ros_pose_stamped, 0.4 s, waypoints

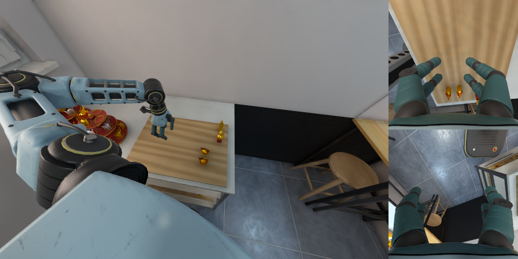R 300 -368 1062, 0 0 -100, 0 100 0, 112, tips 19 -66 131, 19 66 131, -19 66 131, -19 -66 131. L 329 371 911, 0 1 -100, 97 26 0, 44, tips 18 30 131, 19 -30 131, -19 -30 131, -19 30 131. Base. Head 36 52. Camera 112 44 1396, 50 36 -79, 59 -81 0
right_pose: {position: {x: 0.2996, y: -0.3677, z: 1.0617}, orientation: {x: 0.000, y: 1.000, z: 0.001, w: 0.002}}
right_gripper: {position: 0.1117}
right_thumb: {thumb_x: 0.0186, thumb_y: -0.0659, thumb_z: 0.1311}
right_index: {index_x: 0.0186, index_y: 0.0658, index_z: 0.1312}
right_middle: {middle_x: -0.0186, middle_y: 0.0658, middle_z: 0.1312}
right_ring: {ring_x: -0.0186, ring_y: -0.0658, ring_z: 0.1312}
left_pose: {position: {x: 0.3288, y: 0.3707, z: 0.9112}, orientation: {x: -0.608, y: -0.794, z: -0.002, w: 0.004}}
left_gripper: {position: 0.0438}
left_thumb: {thumb_x: 0.0183, thumb_y: 0.0300, thumb_z: 0.1311}
left_index: {index_x: 0.0186, index_y: -0.0299, index_z: 0.1309}
left_middle: {middle_x: -0.0186, middle_y: -0.0300, middle_z: 0.1312}
left_ring: {ring_x: -0.0186, ring_y: 0.0298, ring_z: 0.1311}
base: {forward: 0.0000, left: 0.0000, turn_left: 0.000}
head: {pan: 0.627, tilt: 0.907}

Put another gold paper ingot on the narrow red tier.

right_pose: {position: {x: 0.2997, y: -0.3681, z: 1.0615}, orientation: {x: 0.000, y: 1.000, z: 0.002, w: 0.002}}
right_thumb: {thumb_x: 0.0186, thumb_y: -0.0658, thumb_z: 0.1312}
right_index: {index_x: 0.0186, index_y: 0.0657, index_z: 0.1312}
right_middle: {middle_x: -0.0186, middle_y: 0.0657, middle_z: 0.1312}
right_ring: {ring_x: -0.0186, ring_y: -0.0657, ring_z: 0.1312}
left_pose: {position: {x: 0.3967, y: 0.2223, z: 0.8694}, orientation: {x: -0.625, y: -0.780, z: 0.000, w: -0.001}}
left_thumb: {thumb_x: 0.0183, thumb_y: 0.0304, thumb_z: 0.1311}
left_index: {index_x: 0.0186, index_y: -0.0300, index_z: 0.1309}
left_middle: {middle_x: -0.0186, middle_y: -0.0301, middle_z: 0.1311}
left_ring: {ring_x: -0.0186, ring_y: 0.0299, ring_z: 0.1310}
base: {forward: 0.0000, left: -0.0001, turn_left: 0.000}
head: {pan: 0.626, tilt: 0.908}
